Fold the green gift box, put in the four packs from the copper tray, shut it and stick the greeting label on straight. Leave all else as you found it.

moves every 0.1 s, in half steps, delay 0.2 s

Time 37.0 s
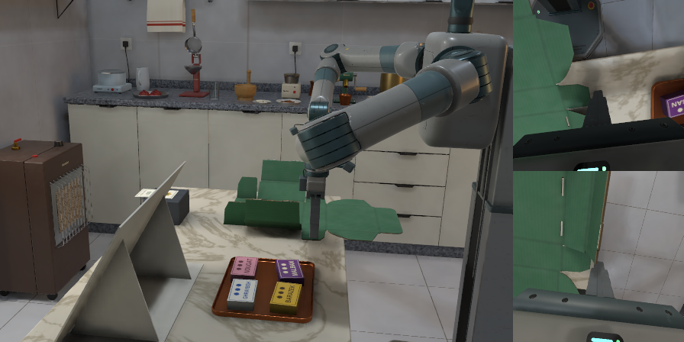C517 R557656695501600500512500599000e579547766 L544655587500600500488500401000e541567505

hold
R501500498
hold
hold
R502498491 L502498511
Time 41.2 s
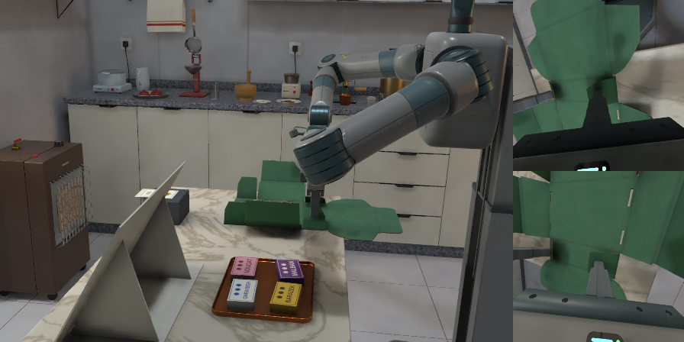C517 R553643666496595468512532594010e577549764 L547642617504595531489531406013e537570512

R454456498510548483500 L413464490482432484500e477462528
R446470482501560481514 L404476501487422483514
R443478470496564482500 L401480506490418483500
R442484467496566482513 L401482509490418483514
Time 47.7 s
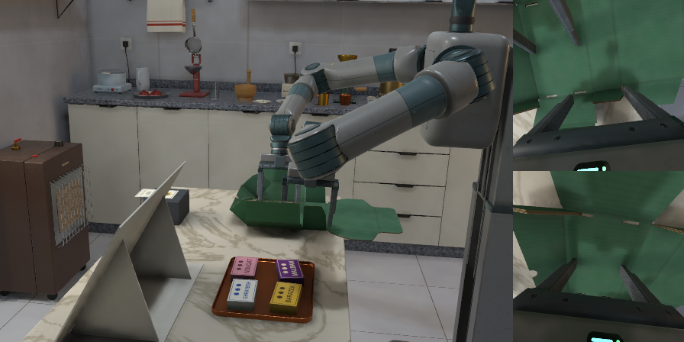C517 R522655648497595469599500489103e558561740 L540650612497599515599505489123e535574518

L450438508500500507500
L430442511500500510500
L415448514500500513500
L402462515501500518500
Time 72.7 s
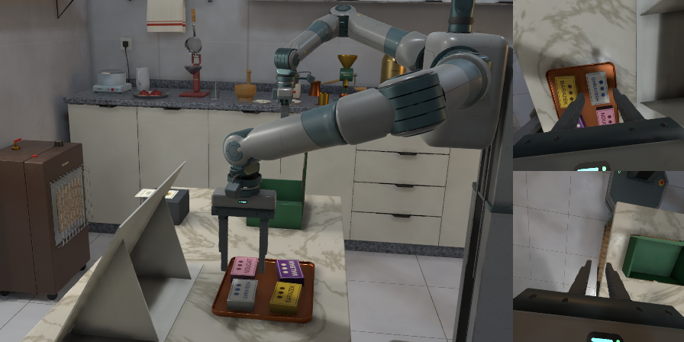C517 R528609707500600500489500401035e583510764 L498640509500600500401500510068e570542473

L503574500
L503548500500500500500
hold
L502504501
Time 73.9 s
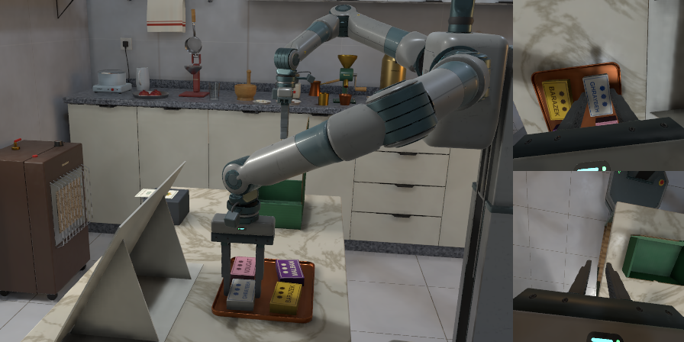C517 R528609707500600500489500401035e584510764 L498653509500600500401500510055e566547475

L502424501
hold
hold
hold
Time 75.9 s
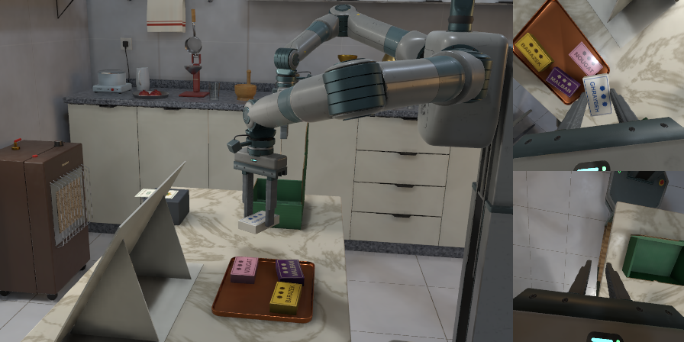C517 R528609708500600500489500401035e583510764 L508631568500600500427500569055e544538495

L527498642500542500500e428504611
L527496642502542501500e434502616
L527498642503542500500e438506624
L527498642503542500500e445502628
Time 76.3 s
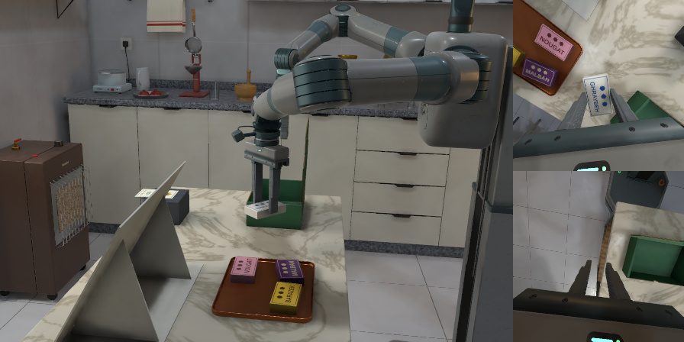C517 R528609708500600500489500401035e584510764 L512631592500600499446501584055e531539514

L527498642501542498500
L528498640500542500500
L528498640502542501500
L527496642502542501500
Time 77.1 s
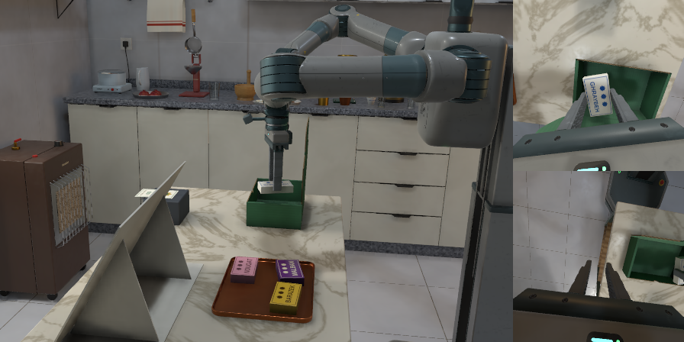C517 R528609708500600500489500401035e584510764 L520631640500600499493501600055e519541559

L519558596502530501500
L513596557
L506610522
L503600502
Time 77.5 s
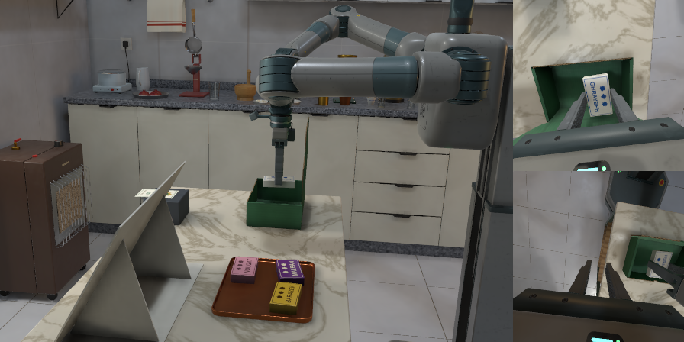C517 R529609708500600500489500401035e584510764 L523639658500600499511501599055e519547577

L501568496
hold
L502512497502500501513
hold
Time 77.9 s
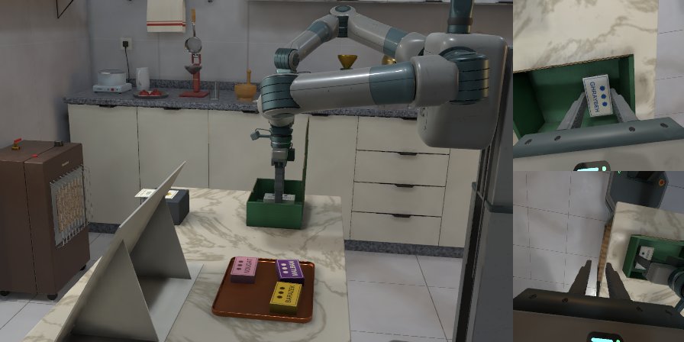C517 R528609708500600500489500401035e584510764 L523653659500600500512500599055e521556579

hold
hold
hold
L501498498
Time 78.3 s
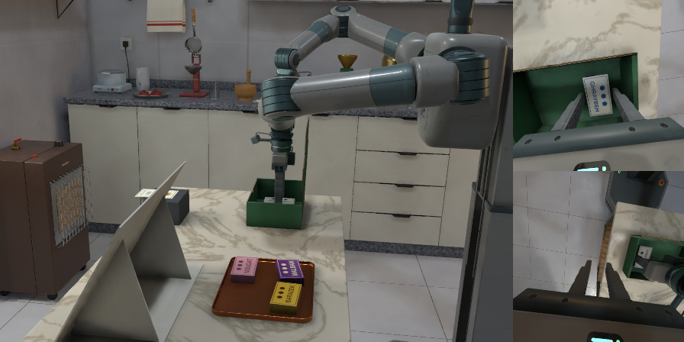C517 R528609708500600500489500401035e584510765 L523653659500600500512500599068e521556579

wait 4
L501498496
hold
hold
L501498496
hold
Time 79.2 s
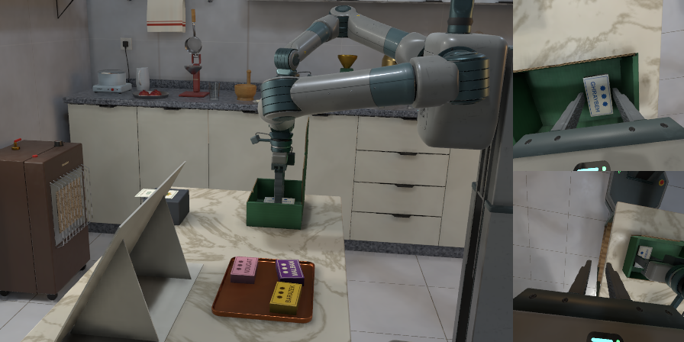C517 R528609708500600500489500401035e584510764 L523653658500600500512500599068e521556579

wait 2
L501452498
L501410496
L499380482500496500500e490424473
L496386458498490499500e490424456
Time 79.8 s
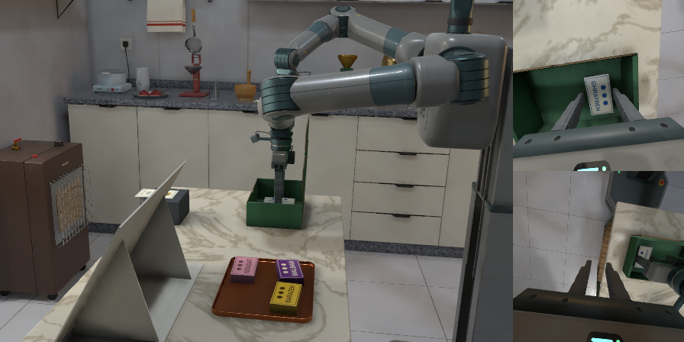C517 R528609708500600500489500401035e584510764 L523645658500600500512500599068e520553578

L489420424500480500500e492442427
L484458391498470499500
L479484370501464498500
L479494363501462498500
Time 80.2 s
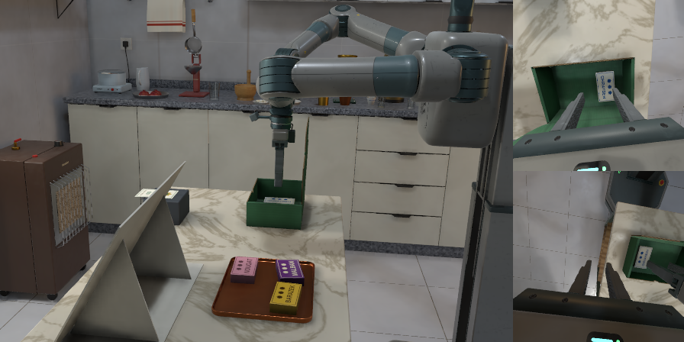C517 R529610708500600500489500401035e583510764 L521632646499600500500500600068e519542566

L479500363500462500500
L479500363498462499500e520492375
L479500363498462499500
L479498363498460499500
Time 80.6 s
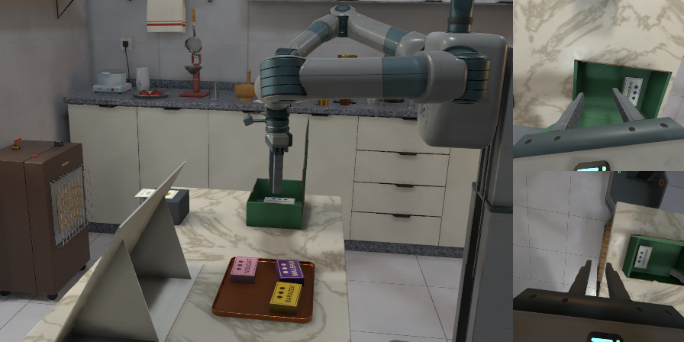C517 R528609708500600500489500401035e584510765 L517632623500600501477499597068e521541544

L479498363498460499500
L479498363498462499500
L481498361498462499500e551498384
L483498361500462500500e559496390
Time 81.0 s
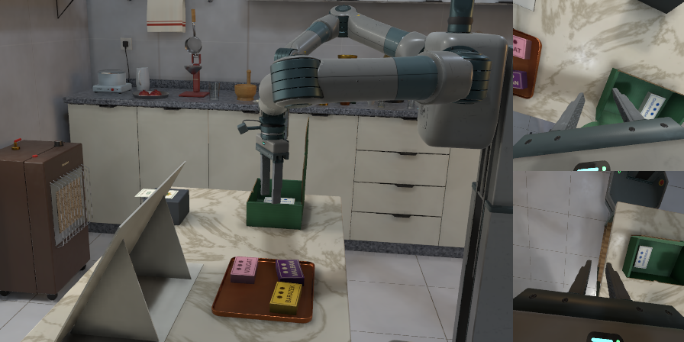C517 R528609708500600500489500401035e584510765 L513632600500600500456500590068e527540522

L491498361499462502500e565496389
L498500362499460502500e571498393
L508498364498460499500e575498399
L515498365498460499500e581500401
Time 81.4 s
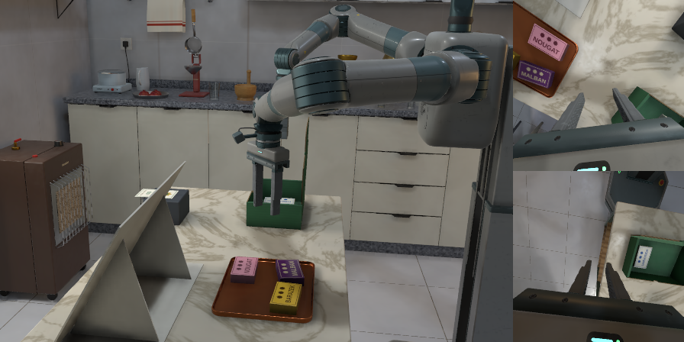C517 R528609708500600500489500401035e584510765 L511632577500600501437499577068e538539502

L523498365498462499500e589500404
L525498365500462500500e595502409
L528500364500462500500e599504414
L528498364499462502500e602506419
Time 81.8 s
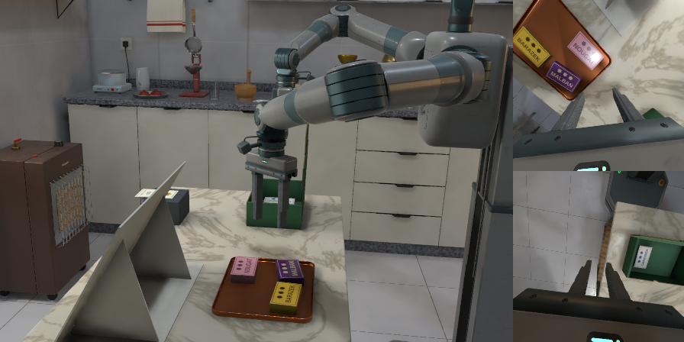C517 R528609707500600500489500401035e584510765 L514632557500600501423500563068e554539485

L528500364497462500500e601506428
L527500366498462499500e602506436
L524506366498460499500e598508445
L521514367498460499500e592510453
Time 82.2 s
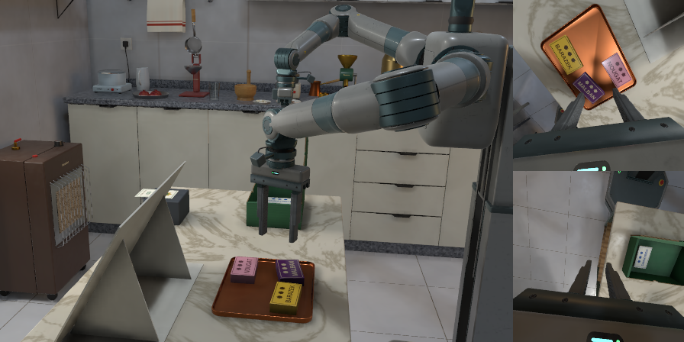C517 R528609707500600500489500401035e584510764 L519632531500600501409500542068e572540472

L515530369498460499500e579512464
L509538377500464500500e559510474
L504530414499474502500
hold
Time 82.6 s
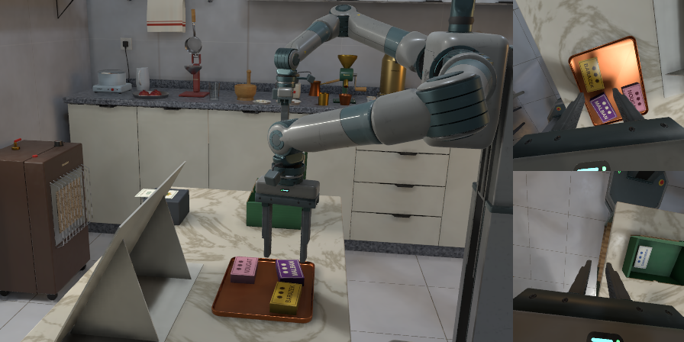C517 R529609707500600500489500401035e583510764 L521637512501600501403500523068e587542464

L501502488
hold
hold
hold
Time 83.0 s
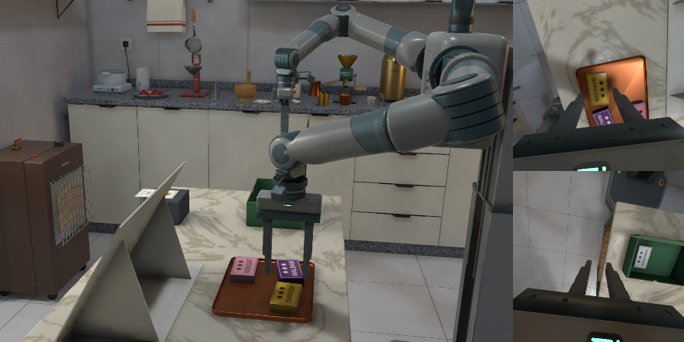C517 R528609707500600500489500401035e583510764 L521639506500600500401500517068e589542463

hold
hold
L502496504
hold
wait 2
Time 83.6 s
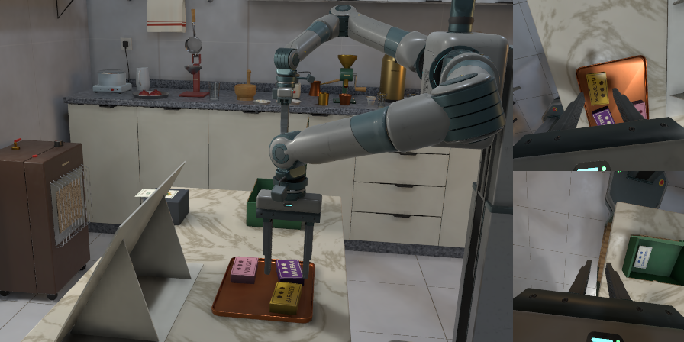C517 R528609707500600500489500401035e583510764 L521639506500600500401500517068e589542463

hold
L502532501500502500500
L503562502500504500500
L504580501
L503574502
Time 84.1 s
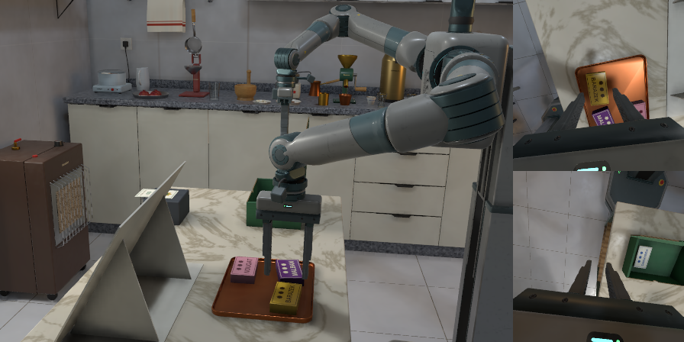C517 R529609707500600500489500401035e583510764 L521645506500600500402500518068e588543464

L503548500
hold
L502504501
hold
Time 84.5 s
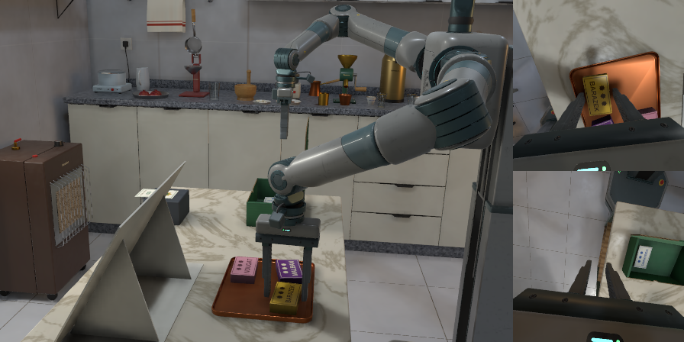C517 R528609707500600500489500401035e583510764 L521653506500600500402500519068e584545465

hold
L502498501500500500479
hold
hold
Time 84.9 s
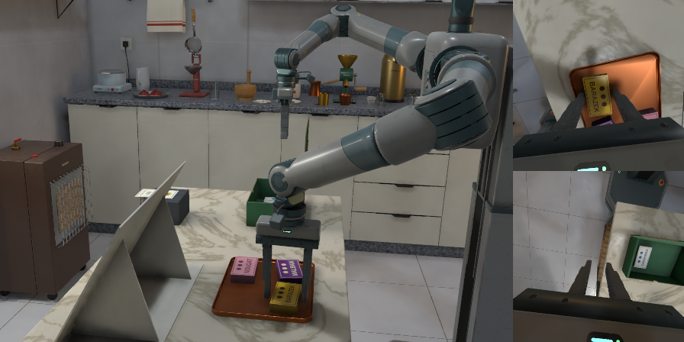C517 R528609707500600500489500401035e583510764 L521653506500600500402500519055e584545465

hold
L503490502500500500491
L502456501
L502424501
L502426501
hold
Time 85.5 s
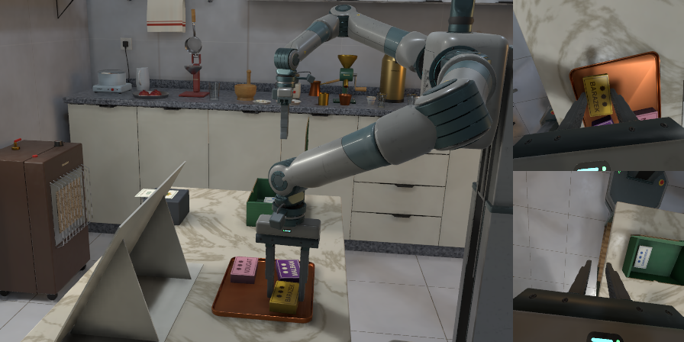C517 R528609707500600500489500401035e583510764 L521648506500600500402500519055e586544465

hold
L502494501
hold
hold
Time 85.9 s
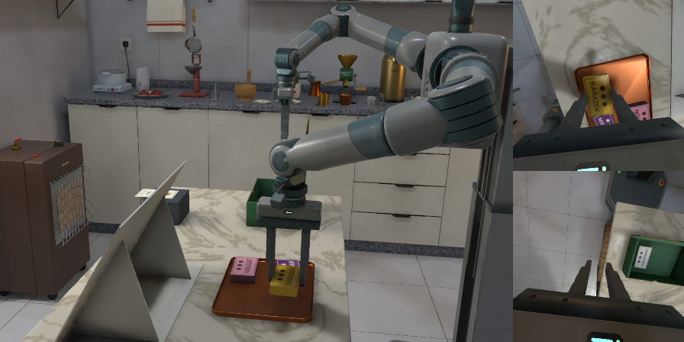C517 R528609707500600500489500401035e583510764 L521643506500600500402500519055e588543464

L503470540500516500500
L502446578500532500500
L500434614500544500500e442484522
L502440628498546499500e425480531
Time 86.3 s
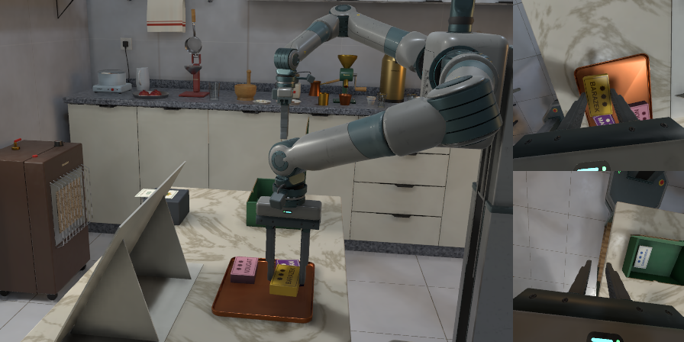C517 R528609707500600500489500401035e583510764 L521641509500600500403500523055e587543464

L500456634500548500500e414482543
L502472638500548500500e402488552
L501486640500548500500e395492562
L503492641501548498500e392492572
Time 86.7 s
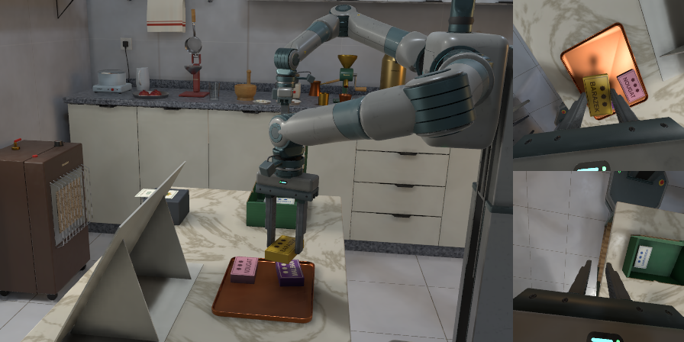C517 R528609707500600500489500401035e583510764 L521632530500600499412500548055e574540471

L503496641501548498500e391494581
L501498643503548500500e393498588
L503498644502548501500e395498599
L503498644502548501500e398496604
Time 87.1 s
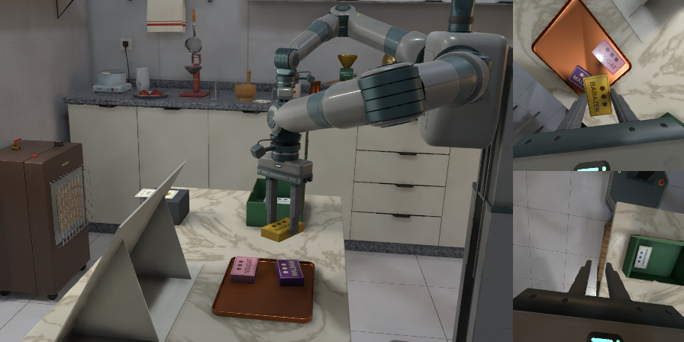C517 R528609707500600500489500401035e583510764 L521631556501600499432501573055e556539483

L503498641502546501500e403498615
L501496643500546500500
L501498643500546500500
L501496643500548500500
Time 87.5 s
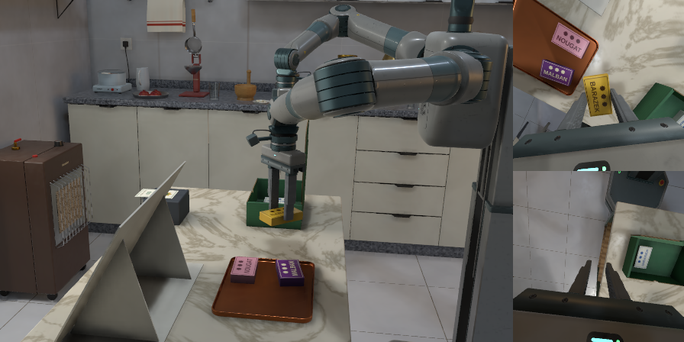C517 R528609707500600500489500401035e583510764 L520631577500600500451500587055e539538502

L501498640503548500500e434504630
L503498641503548500500e441504630
L503498641503546500500e450504635
L501500640502546501500e456508637
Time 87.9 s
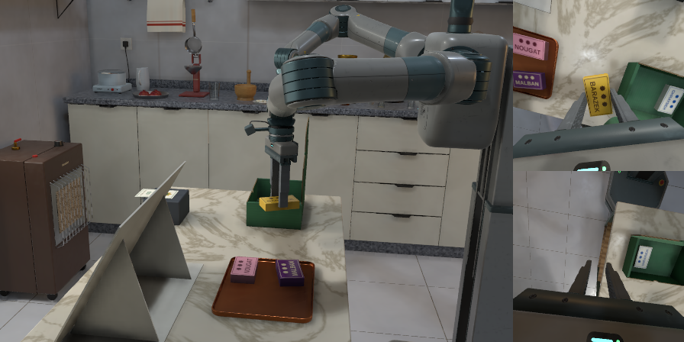C517 R528609708500600500489500401035e584510764 L520631604501600499481501598055e527539524

L502520628502544501500e467518629
L502544611502538501500
L503580574502526501500
L501606536
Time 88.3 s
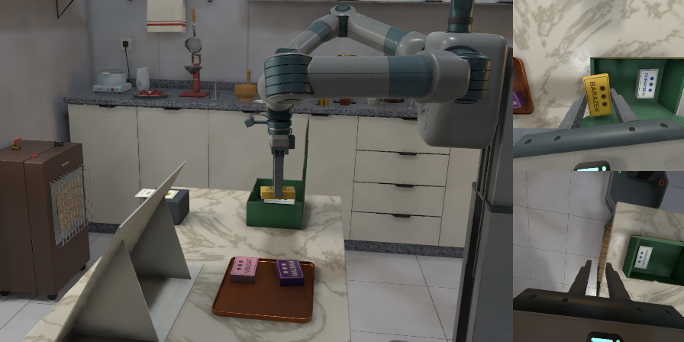C517 R528609708500600500489500401035e584510764 L520632624501600499504501600055e520541546

L501604508
L501584496
L501548496
L502522497502500501513
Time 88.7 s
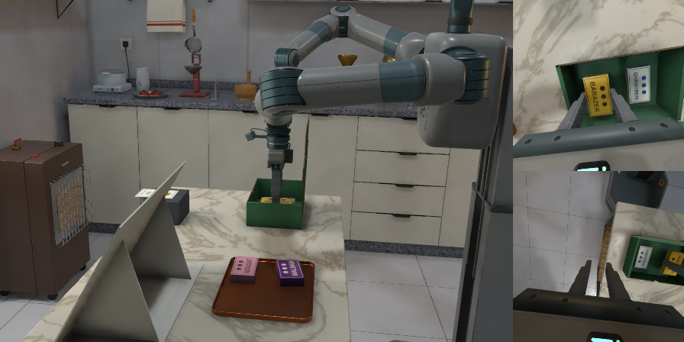C517 R528609708500600500489500401035e584510765 L520649632501600499512501599055e520552552

hold
hold
hold
hold
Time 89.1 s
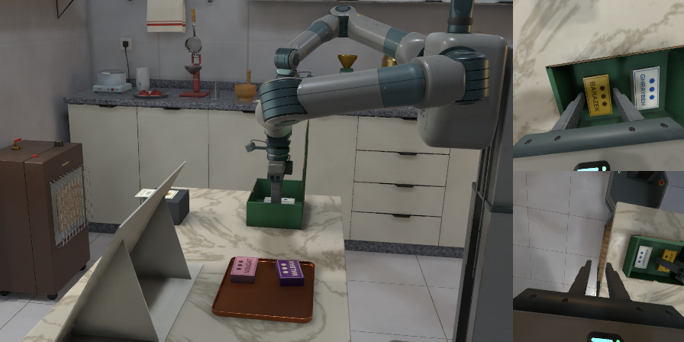C517 R529609708500600500489500401035e584510765 L520653631500600500512500599068e520554552

hold
hold
hold
L501500496
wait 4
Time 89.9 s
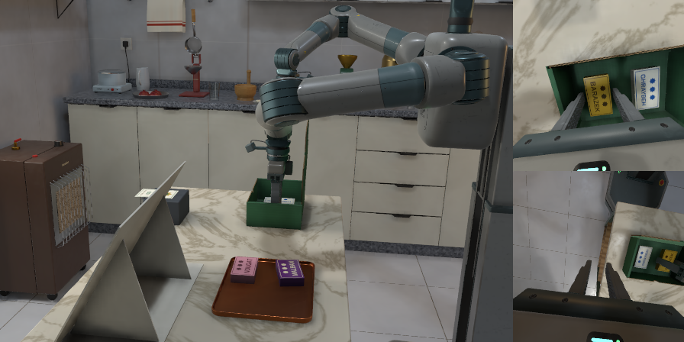C517 R528609708500600500489500401035e584510765 L520653631500600500512500599068e520554552

L502454497e497466498
L501410496500498500500
L497380483500492500500
L495386464500484500500
L486420428500468500500
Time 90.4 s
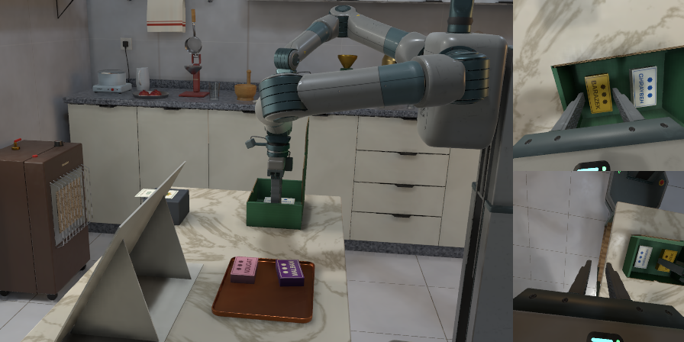C517 R528609708500600500489500401035e584510765 L520642631500600500511500599068e520546550

L477456396498450499500
L473486375498440499500e528488389
L471496367498436499500e535494382
L470498366500436500500e544496380
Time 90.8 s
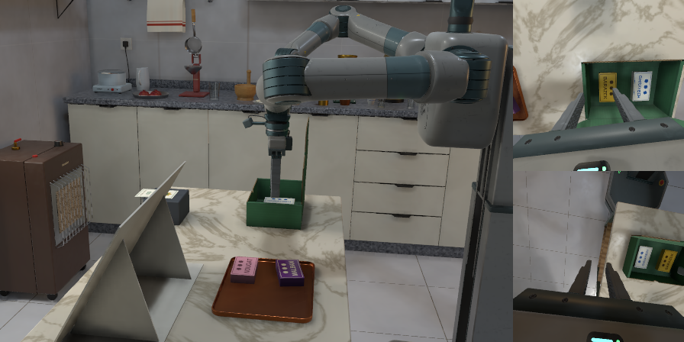C517 R529609708500600500489500401035e584510765 L517632619500600500492500600068e523540535

L471498364500434500500e548500384
L470498366500434500500e555496389
L471500367498436499500
L471500367498436499500
